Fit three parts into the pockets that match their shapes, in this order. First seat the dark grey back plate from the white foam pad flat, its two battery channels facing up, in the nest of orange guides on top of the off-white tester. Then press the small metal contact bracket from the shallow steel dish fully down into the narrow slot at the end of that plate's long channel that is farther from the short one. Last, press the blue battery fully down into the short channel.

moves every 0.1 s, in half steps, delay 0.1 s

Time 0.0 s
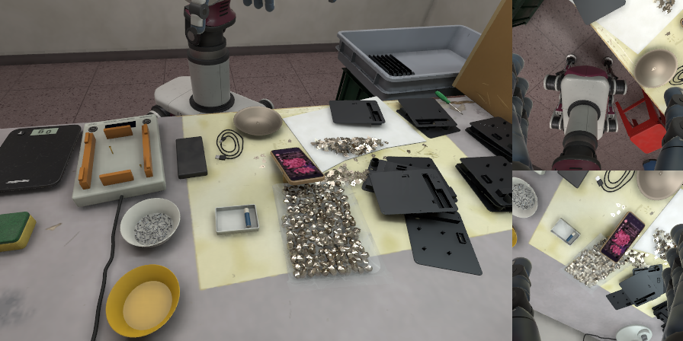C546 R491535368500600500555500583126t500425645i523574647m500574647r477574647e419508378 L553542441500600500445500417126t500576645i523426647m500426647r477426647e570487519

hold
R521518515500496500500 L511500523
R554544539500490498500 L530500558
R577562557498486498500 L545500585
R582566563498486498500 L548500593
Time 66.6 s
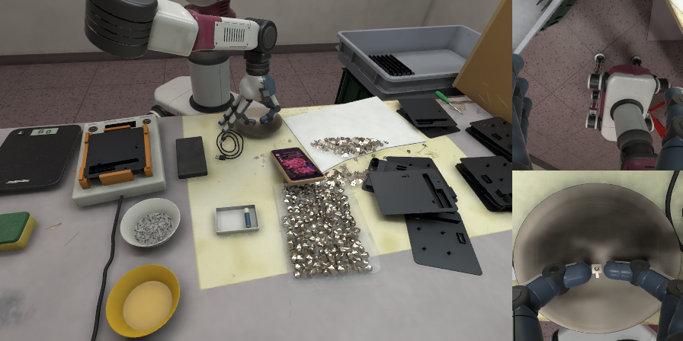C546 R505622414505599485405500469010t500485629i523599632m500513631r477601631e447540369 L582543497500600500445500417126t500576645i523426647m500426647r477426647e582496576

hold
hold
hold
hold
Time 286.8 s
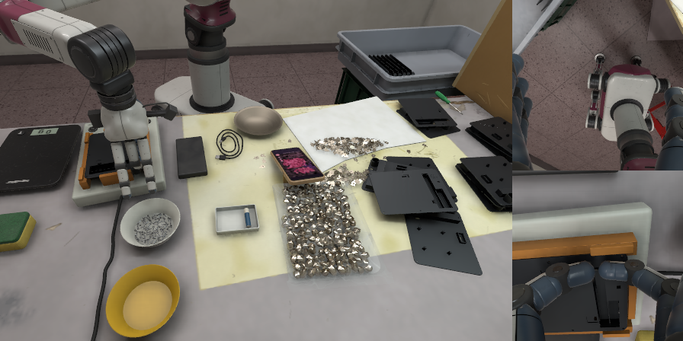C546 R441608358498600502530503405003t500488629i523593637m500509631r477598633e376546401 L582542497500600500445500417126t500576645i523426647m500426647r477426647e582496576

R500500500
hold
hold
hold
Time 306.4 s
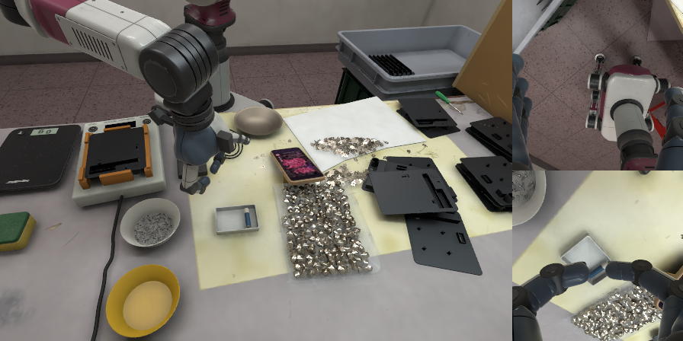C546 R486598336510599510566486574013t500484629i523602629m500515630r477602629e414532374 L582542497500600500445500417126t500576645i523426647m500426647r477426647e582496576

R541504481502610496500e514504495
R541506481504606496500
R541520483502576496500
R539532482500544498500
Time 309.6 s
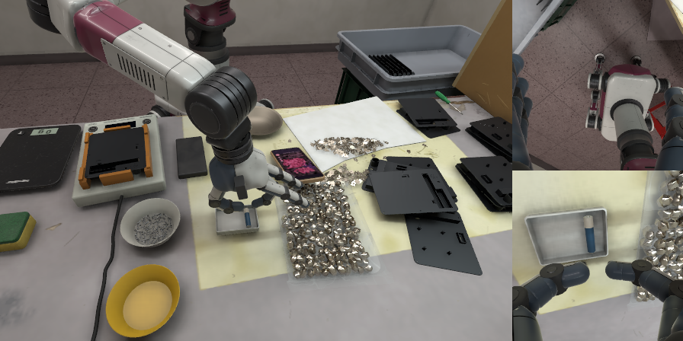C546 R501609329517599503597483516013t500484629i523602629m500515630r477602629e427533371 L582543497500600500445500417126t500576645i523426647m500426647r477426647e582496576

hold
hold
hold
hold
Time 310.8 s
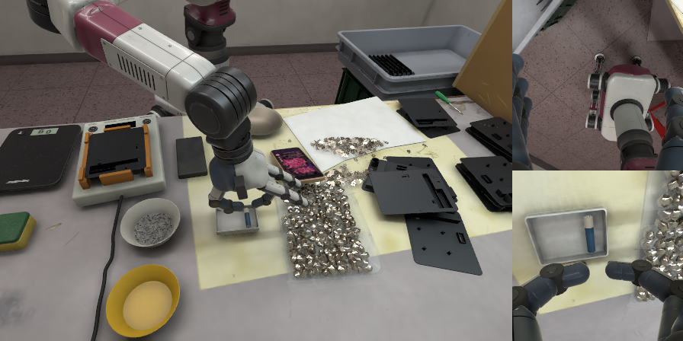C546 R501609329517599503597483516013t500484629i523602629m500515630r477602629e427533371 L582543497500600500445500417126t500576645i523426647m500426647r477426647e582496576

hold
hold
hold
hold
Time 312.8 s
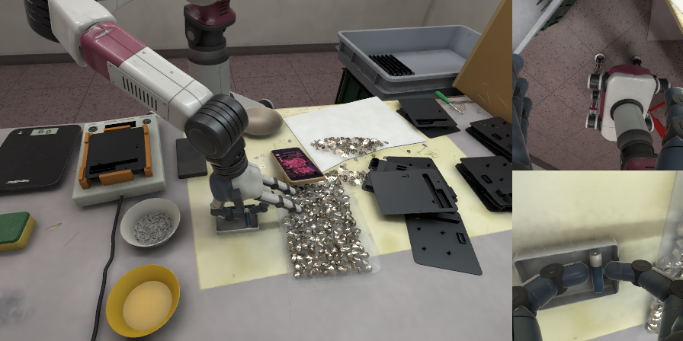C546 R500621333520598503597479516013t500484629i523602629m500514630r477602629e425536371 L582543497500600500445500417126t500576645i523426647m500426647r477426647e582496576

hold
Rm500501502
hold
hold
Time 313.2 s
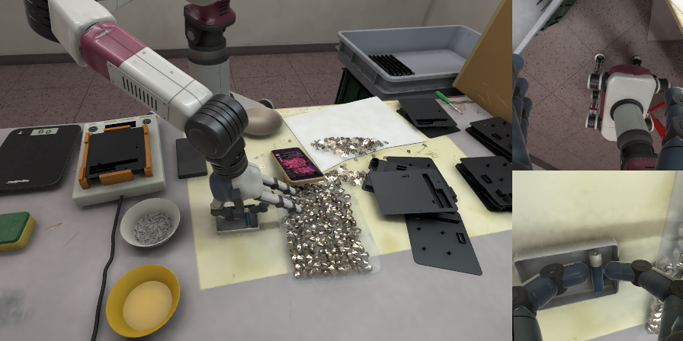C546 R500621333521598503597479516013t500484629i523602629m500514630r477602629e425536371 L582543497500600500445500417126t500576645i523426647m500426647r477426647e582496576

hold
hold
hold
Rm500502502
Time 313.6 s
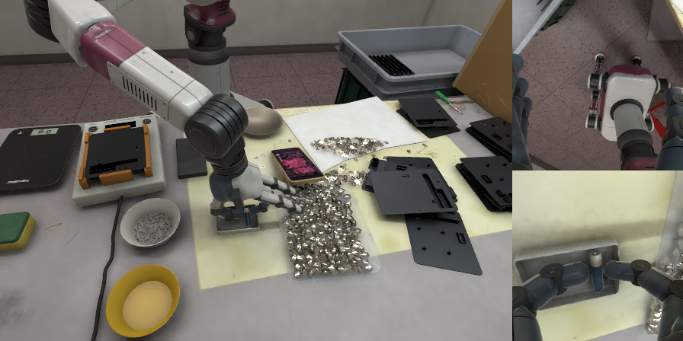C546 R500621333521598503597479516013t500484629i523602629m500514630r477602629e425536371 L582543497500600500445500417126t500576645i523426647m500426647r477426647e582496576

hold
hold
hold
hold
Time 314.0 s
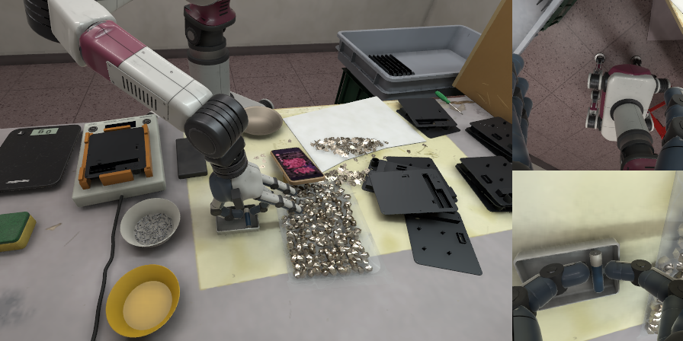C546 R500621333521598503597479516013t500484629i523602629m500514631r477602629e425536371 L582543497500600500445500417126t500576645i523426647m500426647r477426647e582496576

hold
hold
hold
Rm500502502
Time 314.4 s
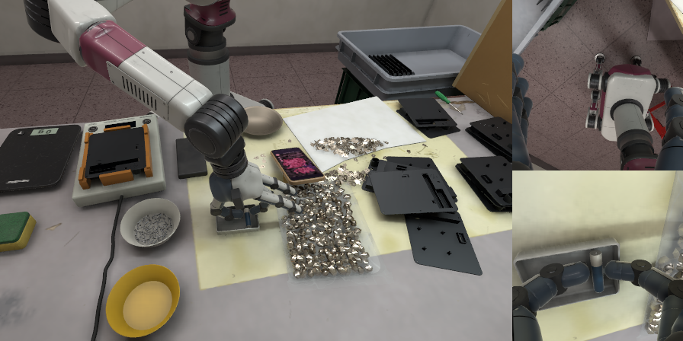C546 R500621333521598503597479516013t500484629i523602629m500514631r477602629e425536371 L582543497500600500445500417126t500576645i523426647m500426647r477426647e582496576

hold
Rm500503502
hold
hold
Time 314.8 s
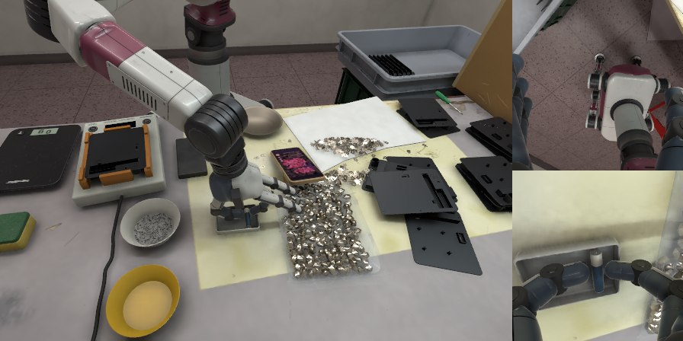C546 R500621333521598503597479516013t500484629i523602629m500514631r477602629e425536371 L582543497500600500445500417126t500576645i523426647m500426647r477426647e582496576

hold
Rm500502501
hold
hold
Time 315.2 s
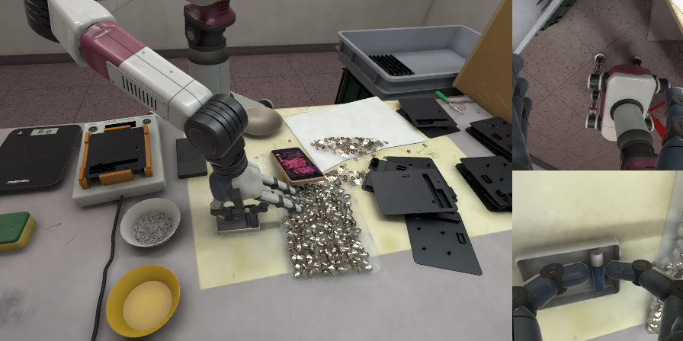C546 R500621333521598503597479516014t500484629i523602629m500515631r477602629e425536371 L582543497500600500445500417126t500576645i523426647m500426647r477426647e582496576

hold
hold
hold
hold
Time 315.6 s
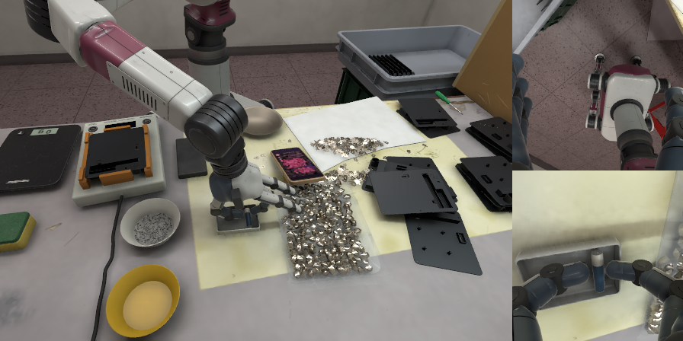C546 R500621333521598503597479516014t500484629i523602629m500515631r477602629e425536371 L582542497500600500445500417126t500576645i523426647m500426647r477426647e582496576

hold
hold
Rm500501501
hold
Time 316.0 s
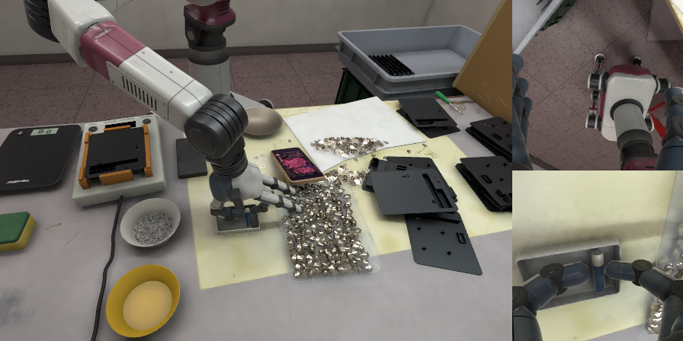C546 R500621333521598503597479516014t500484629i523602629m500515631r477602629e425536371 L582542497500600500445500417126t500576645i523426647m500426647r477426647e582496576

hold
hold
hold
hold
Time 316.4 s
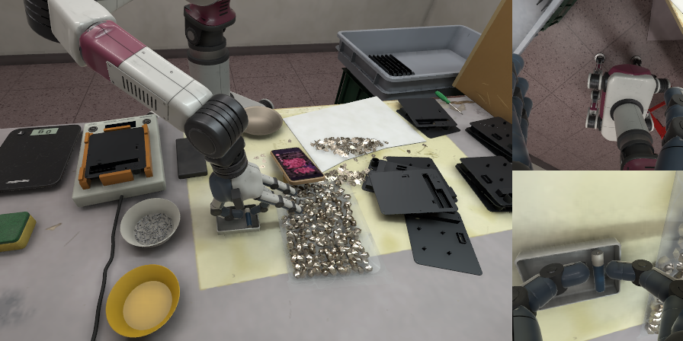C546 R500621333521598503597479516014t500484629i523602629m500515631r477602629e425536371 L582542497500600500445500417126t500576645i523426647m500426647r477426647e582496576

hold
Rt500505500m500495501
Rm500495500
Rt500505500m500495500
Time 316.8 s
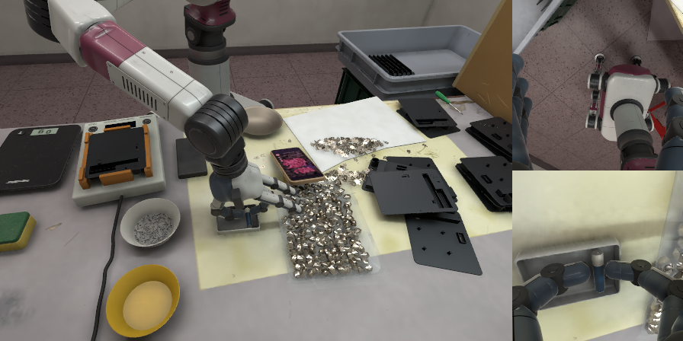C546 R500621333520598503597479516006t500487629i523602629m500511631r477602629e425536371 L582543497500600500445500417126t500576645i523426647m500426647r477426647e582496576

Rt500504500m500495500
Rt500501500m500498500
Rt500500499i500499501m500497498r500498502
Rt500500498i500495504m500497497r500496503
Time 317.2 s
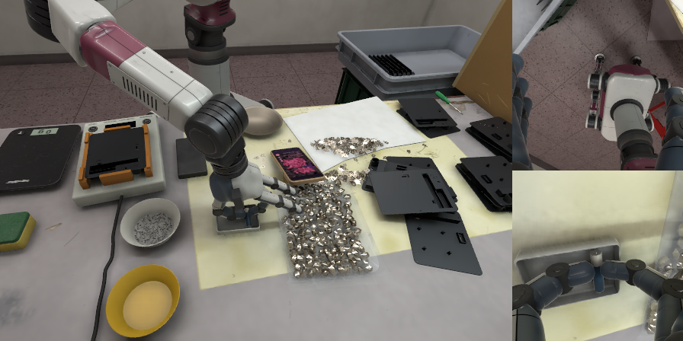C546 R500621333520598503597479516004t500488629i523602630m500510631r477602630e425536371 L582542497500600500445500417126t500576645i523426647m500426647r477426647e582496576

Ri500494505r500495504
Ri500494505r500495504
Ri500494505m500498499r500496503
Rt500502499r500496503
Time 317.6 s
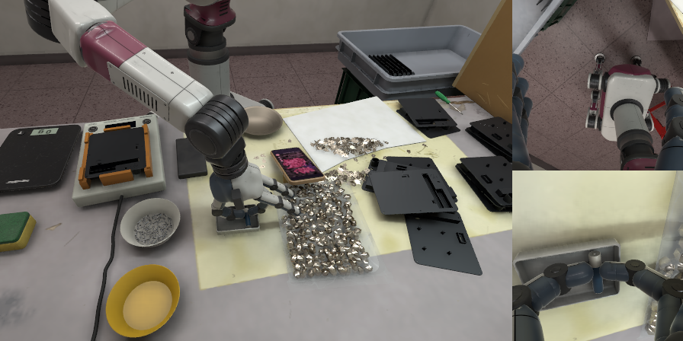C546 R500621333520598503597479516005t500487629i523595635m500509630r477596634e425536371 L582542497500600500445500417126t500576645i523426647m500426647r477426647e582496576

Ri500497502r500496503
Ri500500499
Ri500500499r500497503
Ri500499501
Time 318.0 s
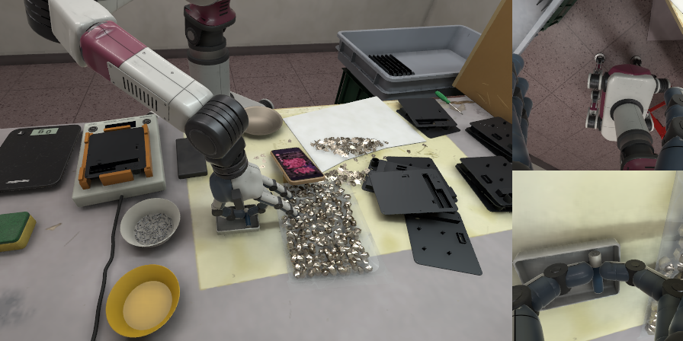C546 R500621333520598503597479516005t500487629i523592637m500509630r477593637e425536371 L582542497500600500445500417126t500576645i523426647m500426647r477426647e582496576

hold
Rr500500499
Rr500502498
Ri500500499r500501499
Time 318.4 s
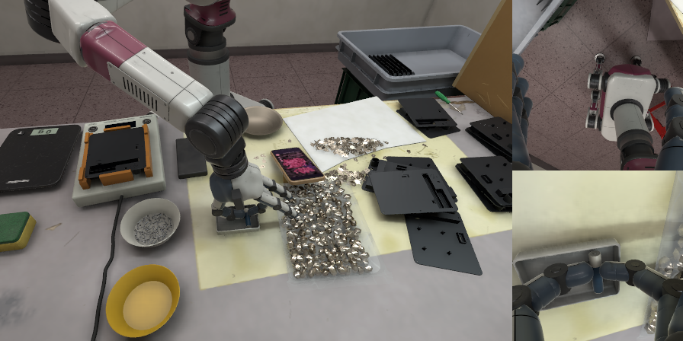C546 R500621333520598503597479516005t500487629i523592638m500509630r477592637e425536371 L582542497500600500445500417126t500576645i523426647m500426647r477426647e582496576

Ri500501499r500499501
R500496500i500500499
R500492500
R500486500
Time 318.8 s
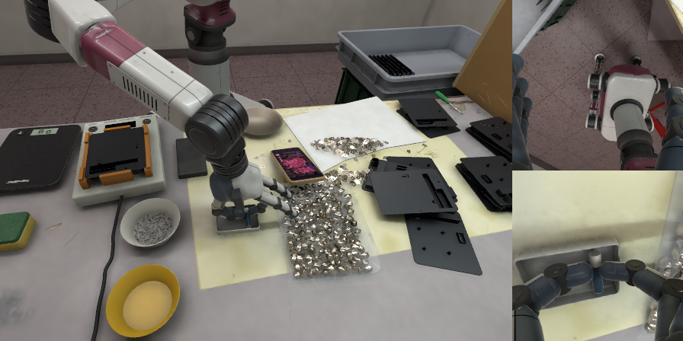C546 R500620333520598503597479516005t500487629i523591638m500509630r477591638e425536371 L582543497500600500445500417126t500576645i523426647m500426647r477426647e582496576

R500484498
hold
R500496500
hold
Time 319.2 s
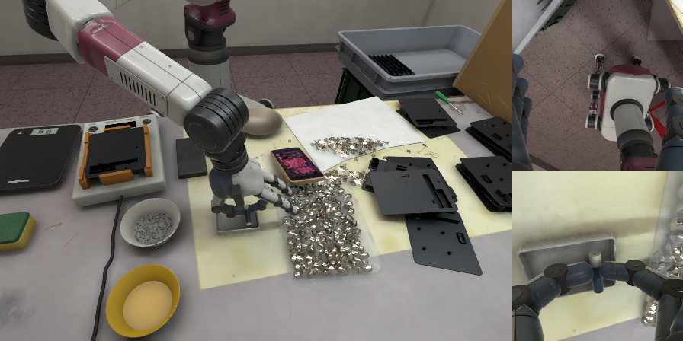C546 R500618333520598503597479516005t500487629i523591637m500509630r477591638e424536371 L582543497500600500445500417126t500576645i523426647m500426647r477426647e582496576

hold
hold
hold
hold
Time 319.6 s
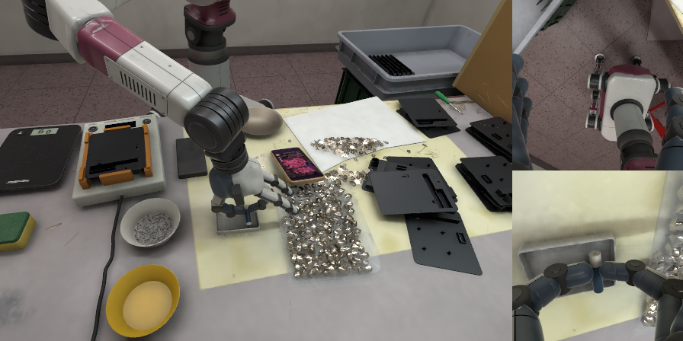C546 R500618333520598503597479516005t500487629i523591637m500509630r477591638e424536371 L582543497500600500445500417126t500576645i523426647m500426647r477426647e582496576

hold
hold
hold
hold
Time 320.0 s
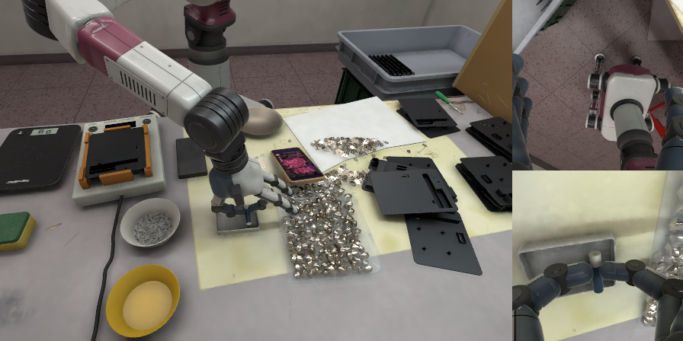C546 R500618333520598503597479516005t500487629i523591637m500509630r477591638e424536371 L582543497500600500445500417126t500576645i523426647m500426647r477426647e582496576

hold
hold
hold
hold
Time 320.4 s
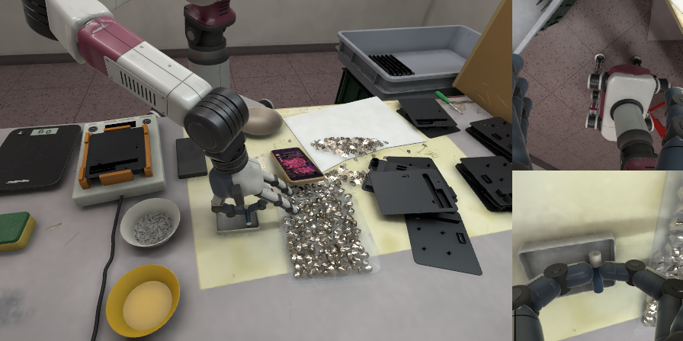C546 R500618333520598503597479516005t500487629i523591637m500509630r477591638e424536371 L582543497500600500445500417126t500576645i523426647m500426647r477426647e582496576

hold
hold
hold
hold
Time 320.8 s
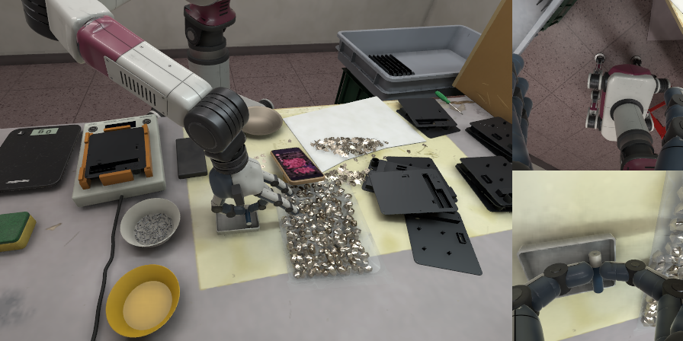C546 R500618333520598503597479516005t500487629i523591637m500509630r477591638e424536371 L582543497500600500445500417126t500576645i523426647m500426647r477426647e582496576

hold
hold
hold
hold
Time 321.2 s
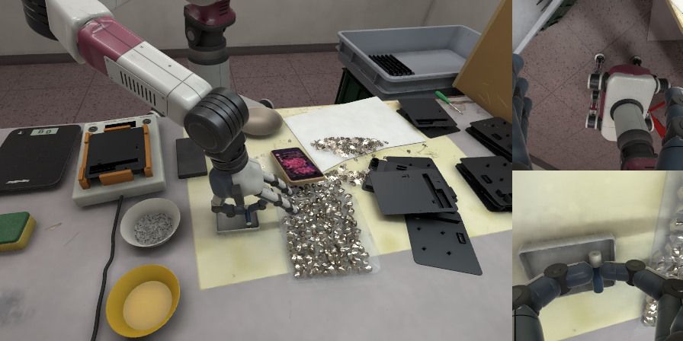C546 R500618333520598503597479516005t500487629i523591637m500509630r477591638e424536371 L582543497500600500445500417126t500576645i523426647m500426647r477426647e582496576

hold
hold
hold
hold
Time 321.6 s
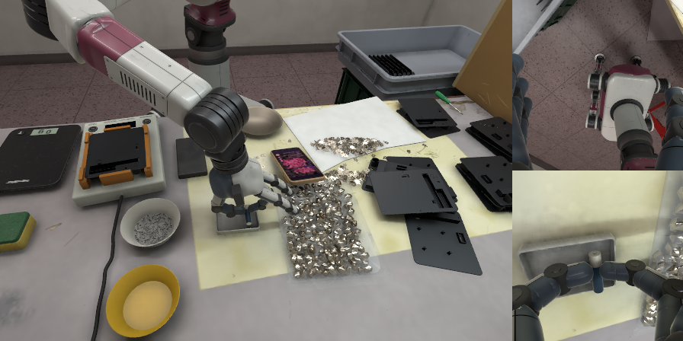C546 R500618333520598503597479516005t500487629i523591637m500509630r477591638e424536371 L582543497500600500445500417126t500576645i523426647m500426647r477426647e582496576

hold
hold
hold
hold
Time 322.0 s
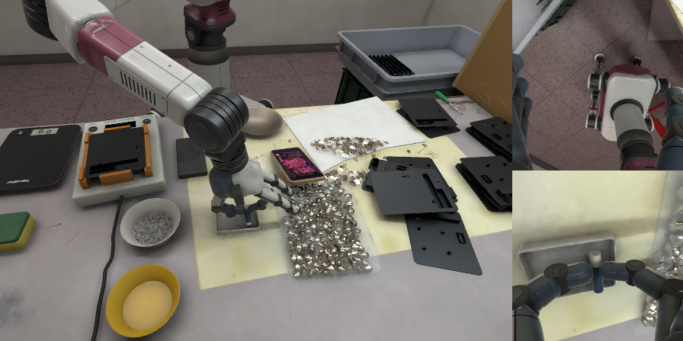C546 R500618333520598503597479516005t500487629i523591637m500509630r477591638e424536371 L582543497500600500445500417126t500576645i523426647m500426647r477426647e582496576

hold
hold
hold
hold
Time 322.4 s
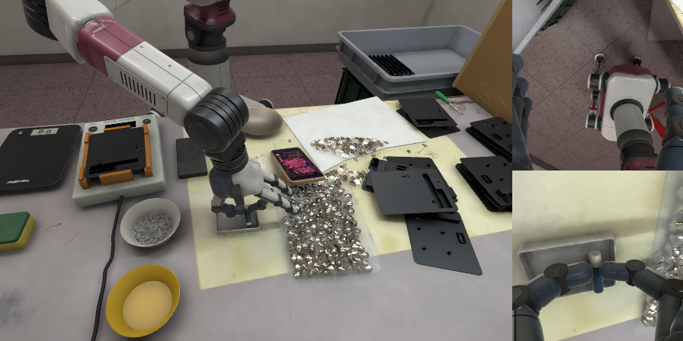C546 R500618333520598503597479516005t500487629i523591637m500509630r477591638e424536371 L582543497500600500445500417126t500576645i523426647m500426647r477426647e582496576

hold
hold
hold
hold
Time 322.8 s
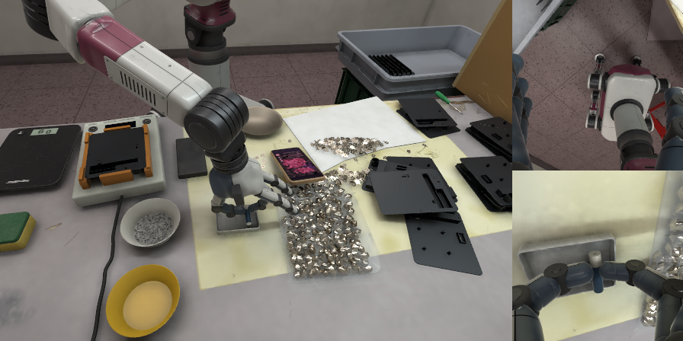C546 R500618333520598503597479516005t500487629i523591637m500509630r477591638e424536371 L582543497500600500445500417126t500576645i523426647m500426647r477426647e582496576

hold
hold
hold
hold
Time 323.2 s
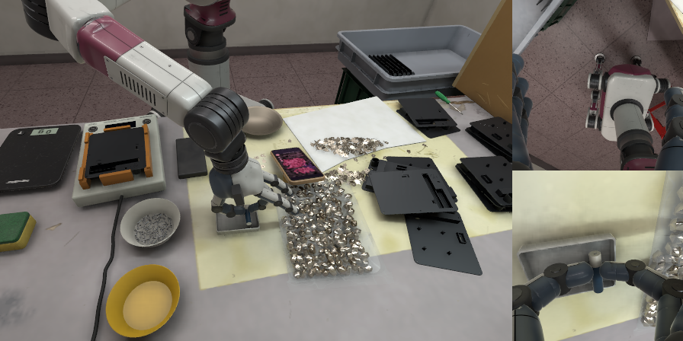C546 R500618333520598503597479516005t500487629i523591637m500509630r477591638e424536371 L582543497500600500445500417126t500576645i523426647m500426647r477426647e582496576

R496482496
R492460494
R487444491
R476440493500496500500
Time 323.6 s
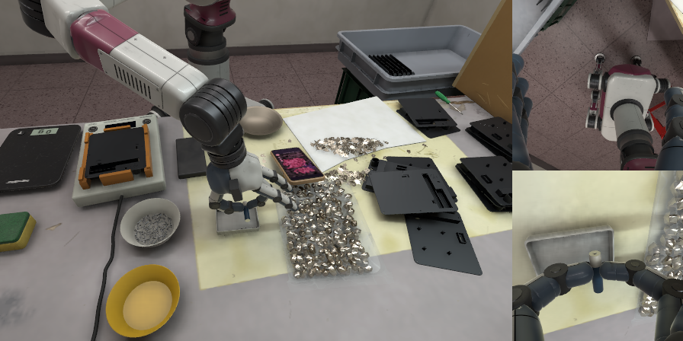C546 R498610332521598503596479516005t500487629i523591637m500509630r477591638e422534372 L582542497500600500445500417126t500576645i523426647m500426647r477426647e582496576

R458448497500480502500
R443458506500460504500
R433468514500450506500
R429474516500448506500
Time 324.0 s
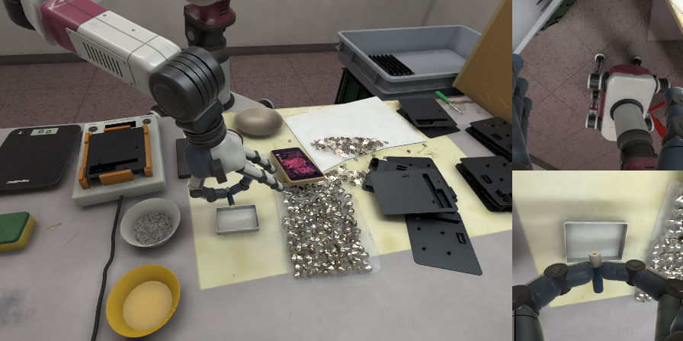C546 R486601334517598507589482542005t500487629i523591637m500509630r477591638e413533374 L582543497500600500445500417126t500576645i523426647m500426647r477426647e582496576

R427482515498446504500
R427490517496446504500
R427496517496446504500
R427500517496446502500
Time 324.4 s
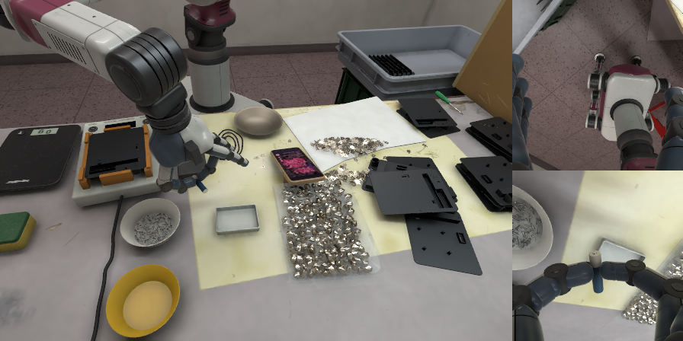C546 R473599337512599509570485570005t500487629i523591637m500509630r477591638e402536379 L582543497500600500445500417126t500576645i523426647m500426647r477426647e582496576

R427502517498446502500
R427502517496448504500
R429500520496448504500
R427500519496448502500
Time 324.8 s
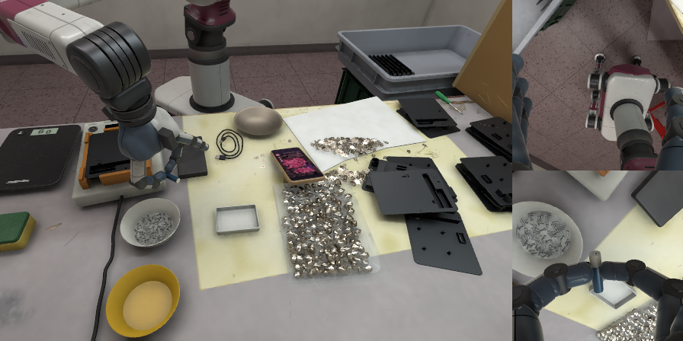C546 R458599340507599510539488591005t500487629i523591637m500509630r477591638e392540385 L582543497500600500445500417126t500576645i523426647m500426647r477426647e582496576

R427502517496448502500
R427502517496448504500
R429500518496446504500e459510540
R429500518496446504500
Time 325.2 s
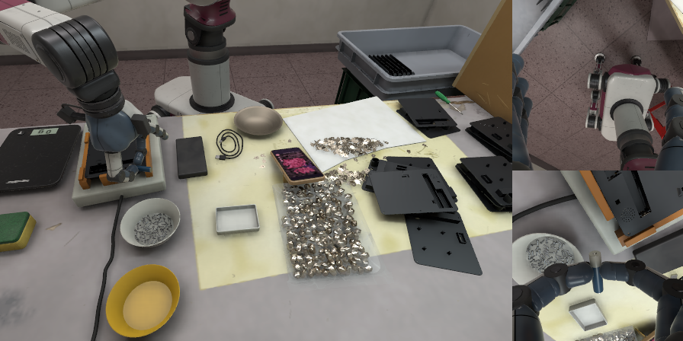C546 R440599345502600508497492600005t500487629i523591637m500509630r477591638e383544393 L582543497500600500445500417126t500576645i523426647m500426647r477426647e582496576

R431502518496448502500
R433504516498452502500
R441512514498466502500
R453518511498482502500
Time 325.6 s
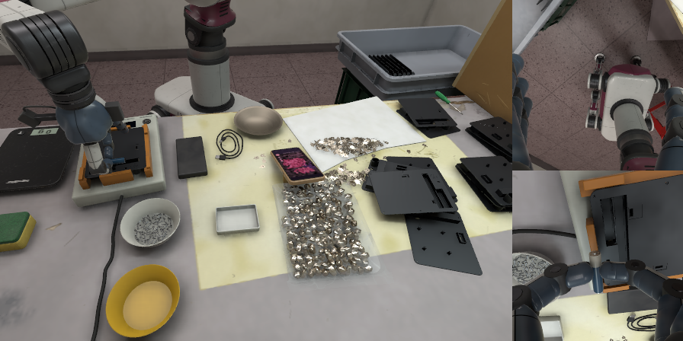C546 R427601348499600505469494595005t500487629i523591637m500509630r477591638e375546402 L582542497500600500445500417126t500576645i523426647m500426647r477426647e582496576

R461522510
R468522506
R482514503
R494506502
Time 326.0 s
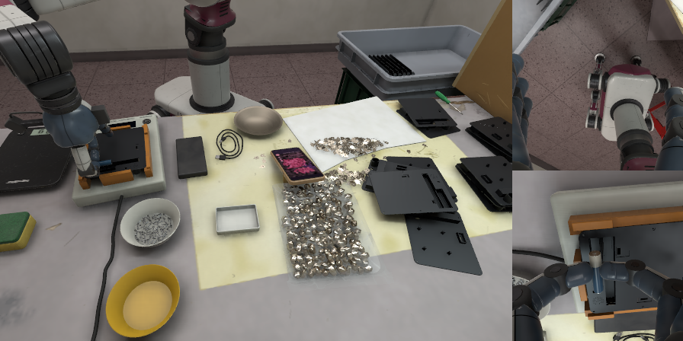C546 R422604349498600505468495594005t500487629i523591637m500509630r477591638e372547407 L582542497500600500445500417126t500576645i523426647m500426647r477426647e582496576

hold
R500500500
hold
hold
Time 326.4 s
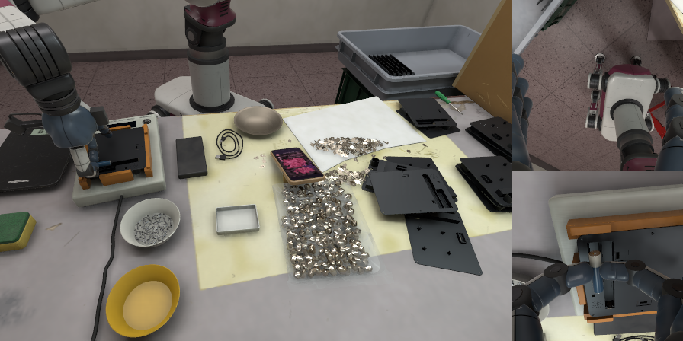C546 R422605349498600505468494594005t500487629i523591637m500509630r477591638e372547407 L582543497500600500445500417126t500576645i523426647m500426647r477426647e582496576

hold
hold
hold
hold
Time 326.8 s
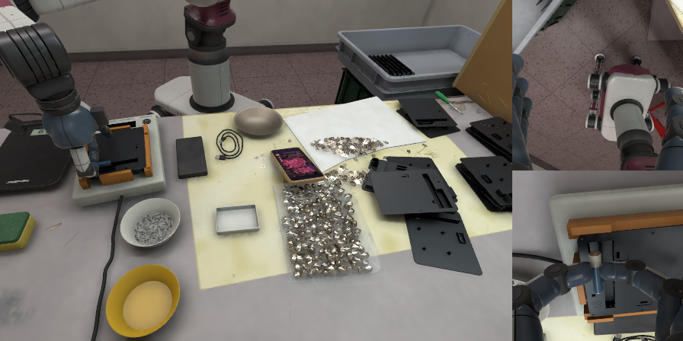C546 R422605349498600505468494594005t500487629i523591637m500509630r477591638e372547407 L582543497500600500445500417126t500576645i523426647m500426647r477426647e582496576

hold
hold
hold
hold
